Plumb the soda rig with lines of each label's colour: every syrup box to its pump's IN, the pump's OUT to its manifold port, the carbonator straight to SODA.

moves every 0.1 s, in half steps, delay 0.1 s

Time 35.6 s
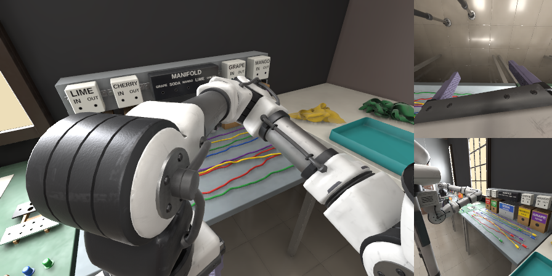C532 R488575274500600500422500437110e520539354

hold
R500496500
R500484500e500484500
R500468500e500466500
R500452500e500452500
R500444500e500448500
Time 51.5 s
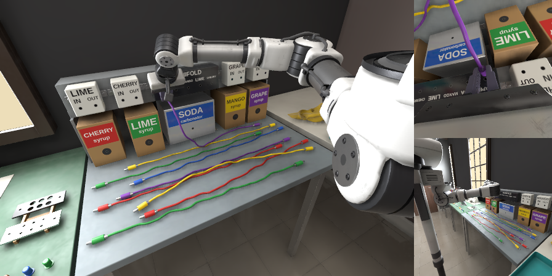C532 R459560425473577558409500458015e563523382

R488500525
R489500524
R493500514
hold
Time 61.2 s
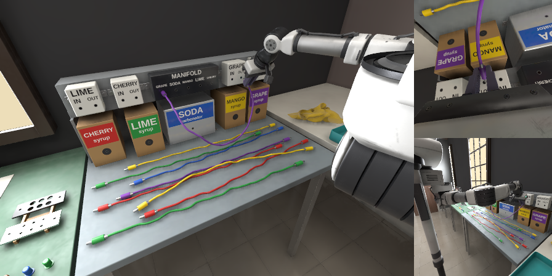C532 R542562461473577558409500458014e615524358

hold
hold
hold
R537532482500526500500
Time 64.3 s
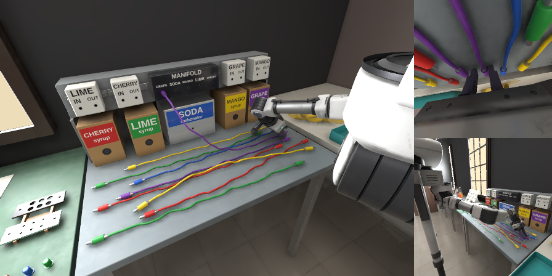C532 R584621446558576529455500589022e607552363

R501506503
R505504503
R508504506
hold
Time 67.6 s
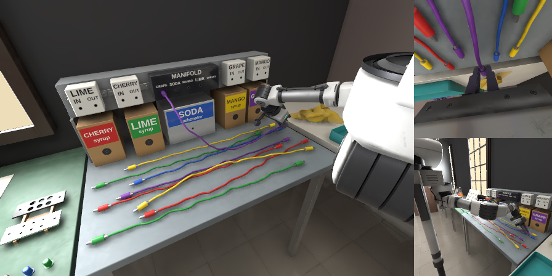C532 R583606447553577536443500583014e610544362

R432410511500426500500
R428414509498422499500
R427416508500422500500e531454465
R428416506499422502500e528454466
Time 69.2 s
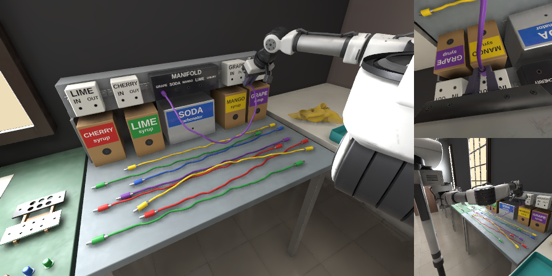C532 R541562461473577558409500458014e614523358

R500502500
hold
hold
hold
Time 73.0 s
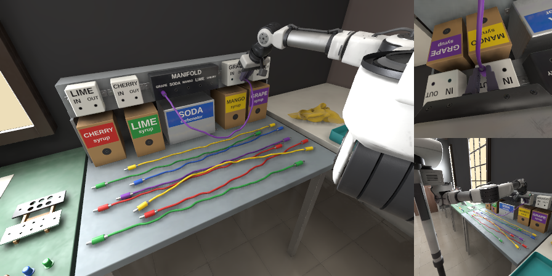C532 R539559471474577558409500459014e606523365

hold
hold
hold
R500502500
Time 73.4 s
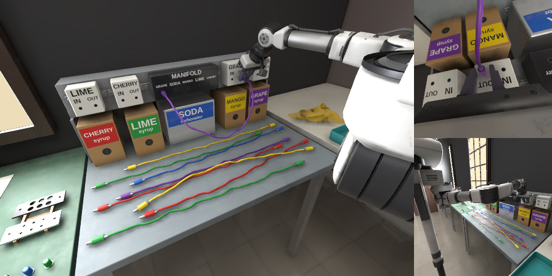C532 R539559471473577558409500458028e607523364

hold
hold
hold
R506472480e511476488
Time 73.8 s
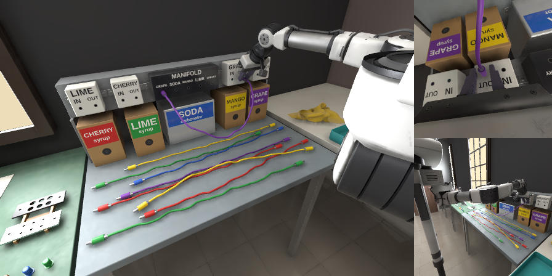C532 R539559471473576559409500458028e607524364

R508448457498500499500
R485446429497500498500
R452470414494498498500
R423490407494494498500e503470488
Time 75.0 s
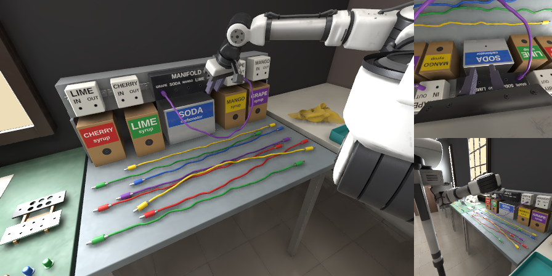C532 R500556421464583543423500436028e605511362

R406546404493462495500e454516536
R406554411495458494500e444518539
R402560421496456495500e433528544
R396568439496452495500e421540548
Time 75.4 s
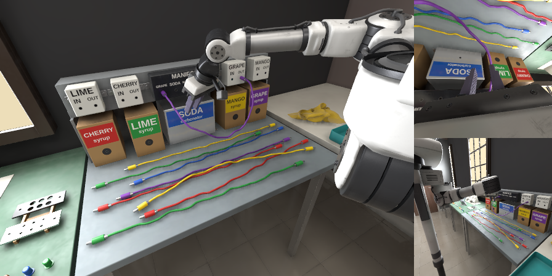C532 R481566402458586529443500418028e596513369

R392572456496450495500e407544548
R388574472497448493500
R387574481497448493500
R389578489499448494500
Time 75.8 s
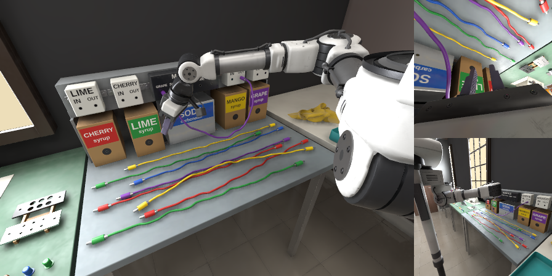C532 R459580394455588512475500403028e578522379

R390578495499446494500e382564521
R390578502501444496500e377560510
R389574507501442496500e366560498
R388576511501442496500e356564484
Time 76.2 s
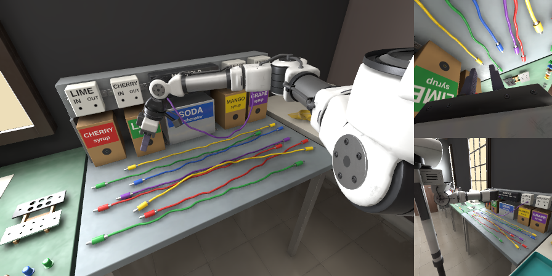C532 R436596393457590494513500401028e553535383

R396564514502446497500e357550472
R433546510501464498500e400528476
Re459510489
hold
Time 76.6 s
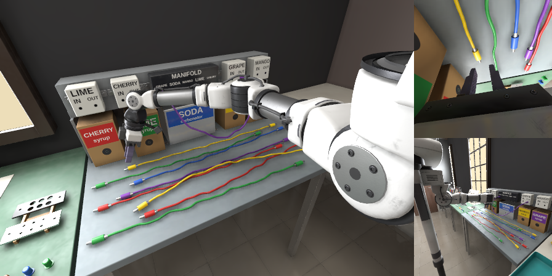C532 R419608395464591481544499410028e526545379

hold
hold
hold
R499522504491498520500
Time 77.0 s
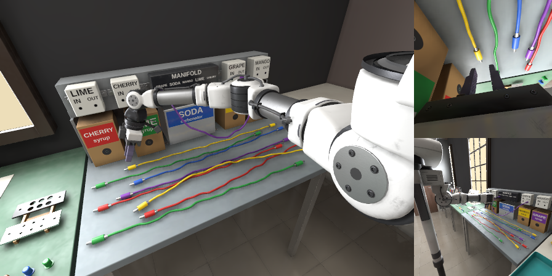C532 R419608395463591482543500410028e526545378

R499542509482496536500
R501558513481496538500
R499550509485496529500
R498542503
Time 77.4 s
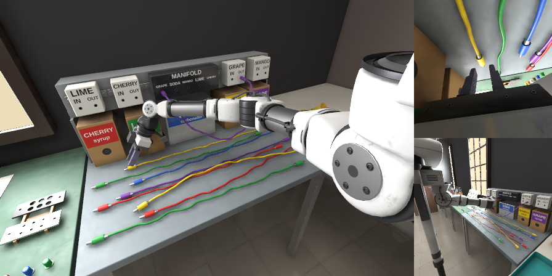C532 R419615397446580472546500411028e532557378

R499534502497500505472
R500522500
hold
hold
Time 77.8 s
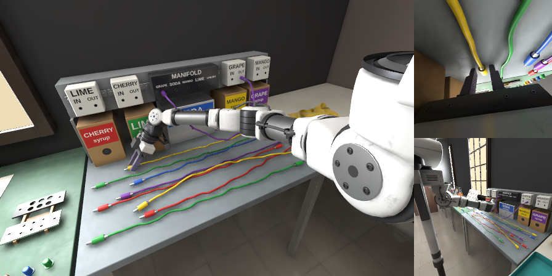C532 R419621397443576470546500411028e533564376

hold
hold
hold
hold
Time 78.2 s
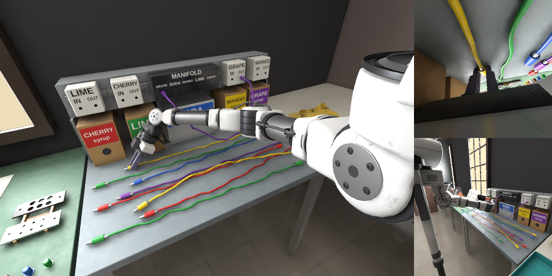C532 R419621397443577471546500411014e533564376

hold
hold
R506468487e518478510
R514436469e539466517
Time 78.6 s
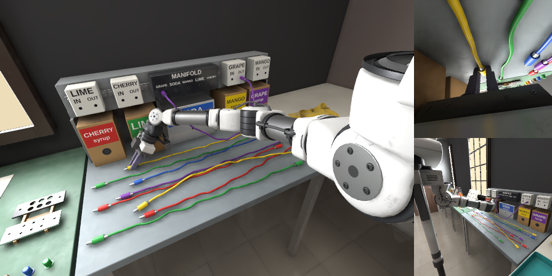C532 R419621397443577471546500411014e533564376

R530434438e566466521
R543460406500502500500e579482515
R543468394500508500500e581480512
R533448402500516500500e565464511
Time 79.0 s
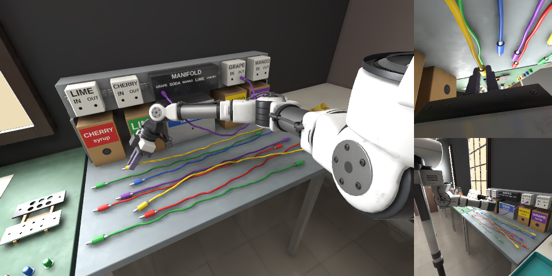C532 R426610383442577472545501410014e544559380

R510414432498528499500e537438513
R487384462498540499500e507414515
R474368485500546500500e489402512
R474364492500548500500e483398508
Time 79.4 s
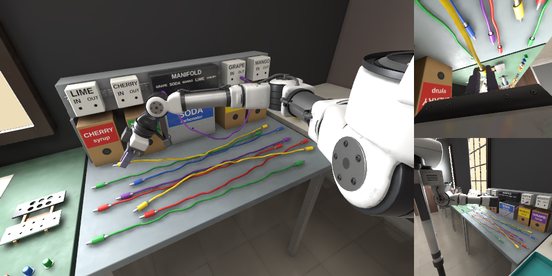C532 R427595371439577482528500404014e553547382

R495370511499552502500e497396501
R523384530500558500500e515406496
R564418556500562500500e552426492
R596450573500560500500e583448489
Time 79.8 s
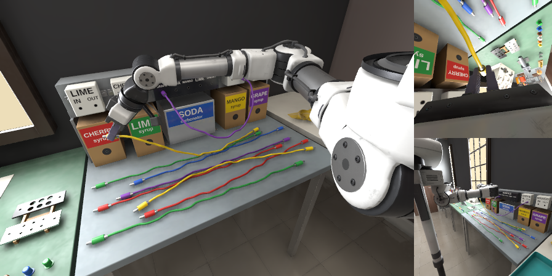C532 R428567374436577508487500401014e553527383

R618478583499558502500e601468484
R624488580500558500500e598478480
R627492577500558500500e592482475
R627492577501556498500e587482472
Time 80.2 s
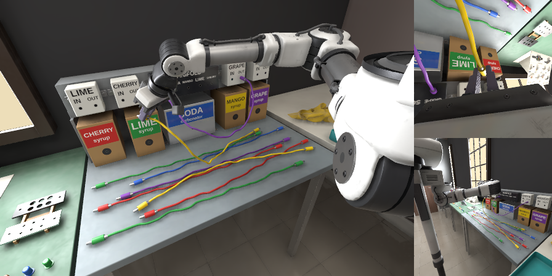C532 R451562390444576533449500414014e571519380

R620494587500554500500e575484471
R610496594498554499500e559486475
R593496605498550499500e540488481
R575496610501544498500
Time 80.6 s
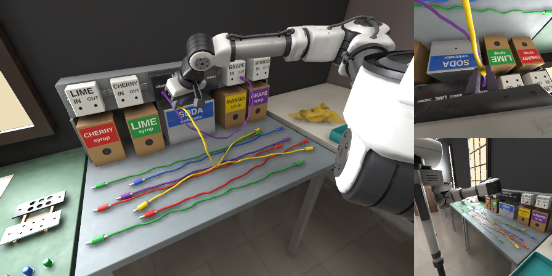C532 R475561407460577551421499439014e586516374

R552500608501534498500
R528506597500524500500
R505510581500512500500e478508511
R490510564e475506512
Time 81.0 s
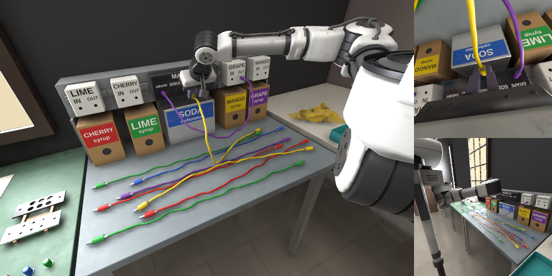C532 R484561428472577558410500457014e588517374

R488506535
hold
hold
hold
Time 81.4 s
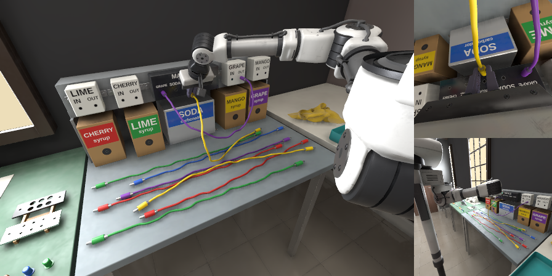C532 R482562435473577558409500458014e584518376

R500500500
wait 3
R500490514
R500480529
R496482534
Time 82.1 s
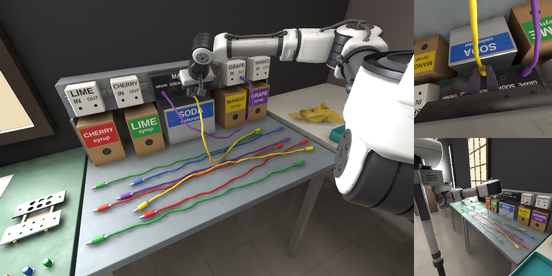C532 R482562435473577558409500458014e584518376

R492492529
R490500525
R490502522
R493500514
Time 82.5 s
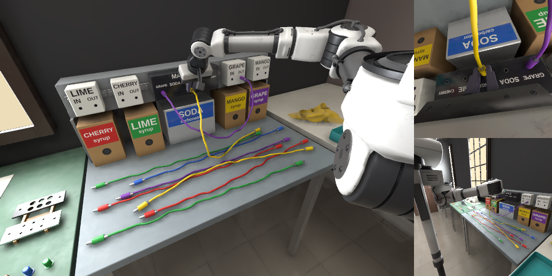C532 R481559442473577558409500458014e581518377

hold
hold
hold
R495502511
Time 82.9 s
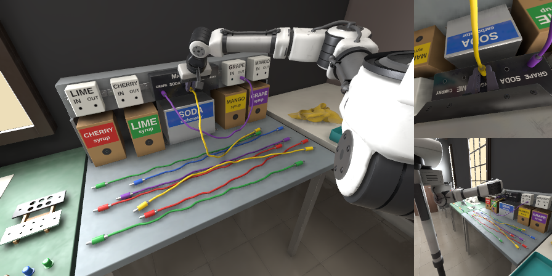C532 R481559443473577558409500458014e580518377

R491504520e488498504
R488504525
R487506530
R489504524498500499500
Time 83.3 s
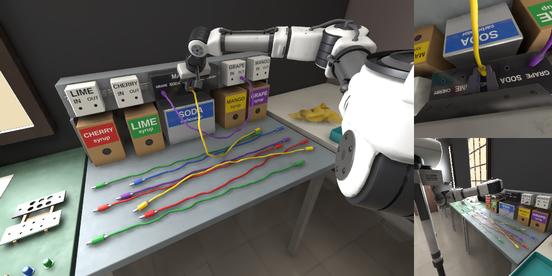C532 R480559445473578557409500458015e578518378

R489502524494500498500
R489500524
R489500524502502501500
hold
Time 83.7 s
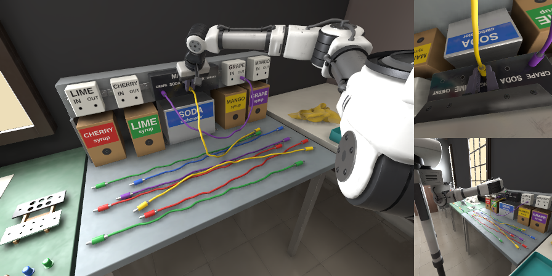C532 R480559445475581553409500458015e576517378

hold
R495500511511500505500
R500500500516500508500
R501500498
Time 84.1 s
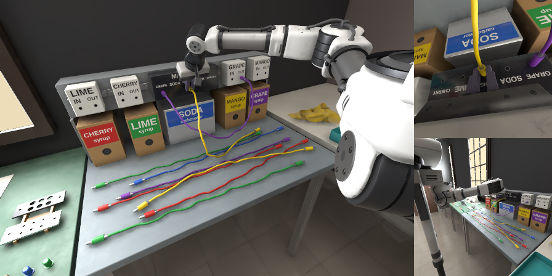C532 R480559445475581554409500458014e576517378

hold
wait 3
R501498498502500501514
hold
hold
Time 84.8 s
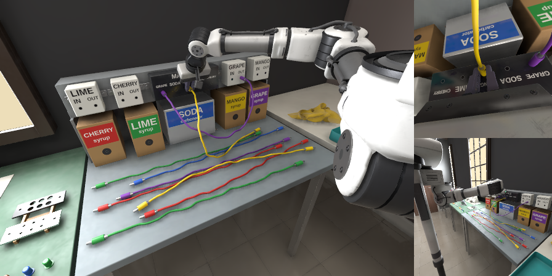C532 R480559445473577558409500458014e579518378

hold
hold
hold
hold
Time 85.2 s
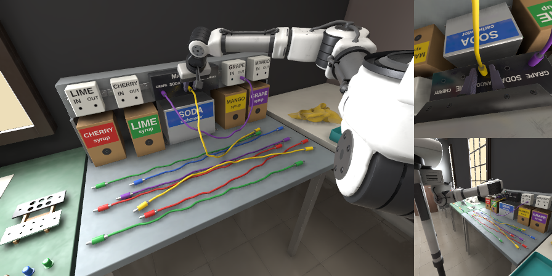C532 R480559444473577558409500458028e579518377

hold
R512474482500502500500e514478490
R530450463500506500500e531462480
R567450456498516499500e549458471
R598476460494528498500e563470465
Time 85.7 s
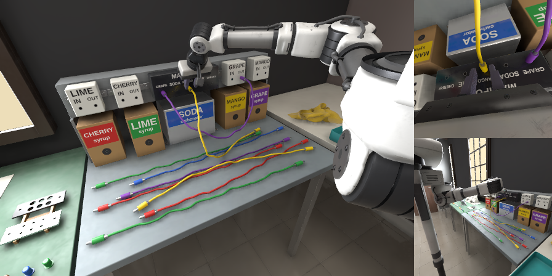C532 R483554441474577559409500459028e582514376

R624504468491538496500e570480461
R634520470488542497500e571490459
R640534472489544498500e574498456
R640544472488544499500e573504453
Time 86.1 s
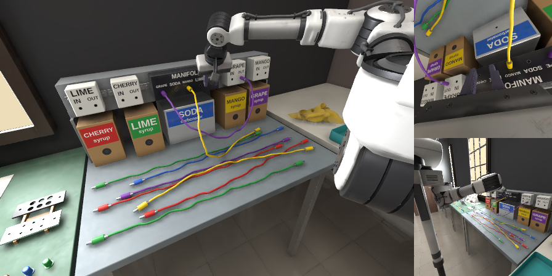C532 R505553434489580559402500481028e595510368

R636556472488544499500e568512454
R629560474488542499500e562518455
R622570477490540500500e555524458
R617580481490540500500e551528460
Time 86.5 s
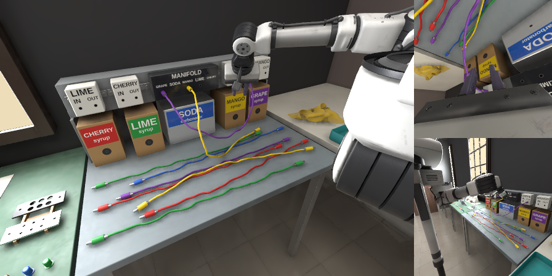C532 R529561429504584554400499507028e610512359

R608588494491540503500e539538471
R600594510491538503500e530548481
R590600528491538503500e514556497
R580604542491536503500e500556510
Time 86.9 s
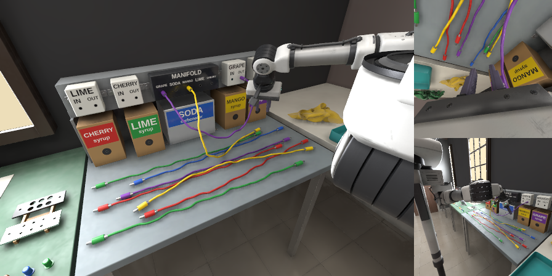C532 R554580427517588544407499538028e619520352

R567602555492534504500e488556521
R550594568495530504500e477558530
R523574586496524502500e455552549
R496552601497516501500
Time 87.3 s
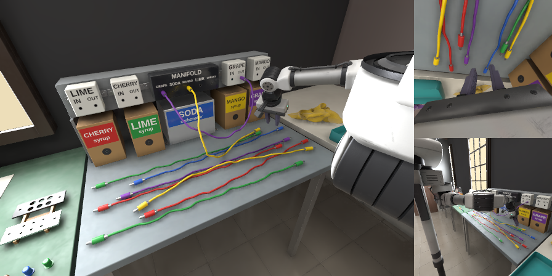C532 R568601437524591534419500559028e617531356

R468526611499508502500e413524571
R456508608
R465496573
hold
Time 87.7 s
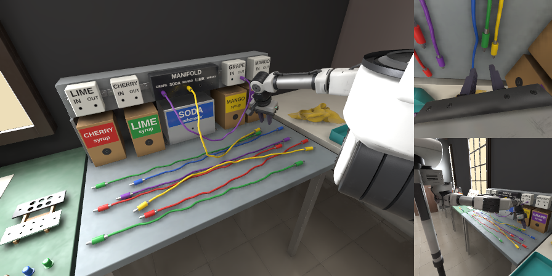C532 R565608458526592530424500565028e601538369

hold
hold
hold
hold
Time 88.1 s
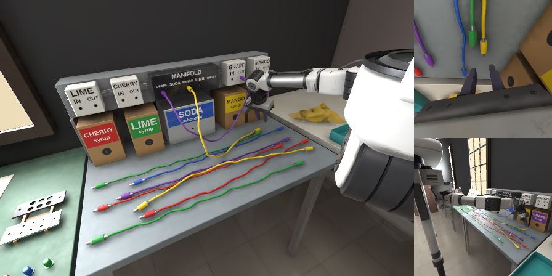C532 R563608461526592531424500565028e598538371

hold
hold
hold
hold
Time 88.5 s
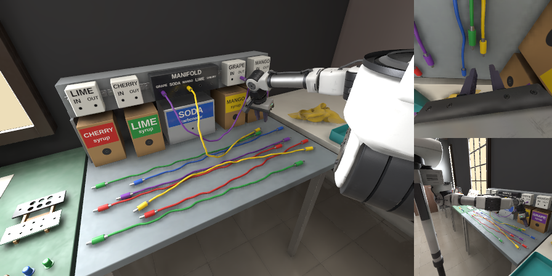C532 R563608462526591531424500565028e598538371

hold
hold
hold
R501504503502502497482
R510518514515510486500
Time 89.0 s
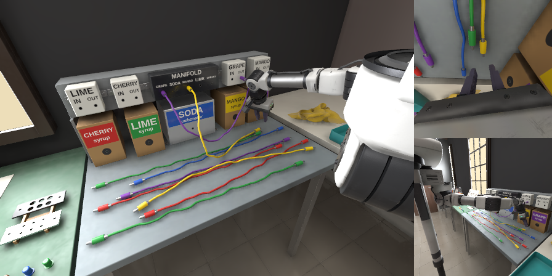C532 R563608462526591531424500565028e598538371

R519534525527516475472
R521544526528518473500
R517546521523516477500e464522517
R509542511515510486500
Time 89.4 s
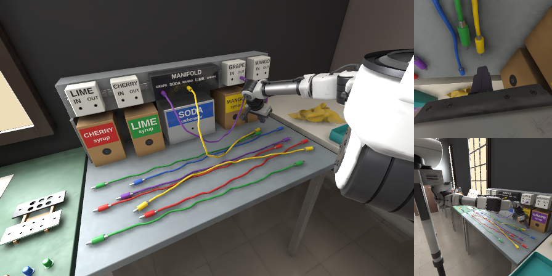C532 R566613465541582540430500571000e594541373

R504536505507504493526
R503524499501500498500
hold
hold
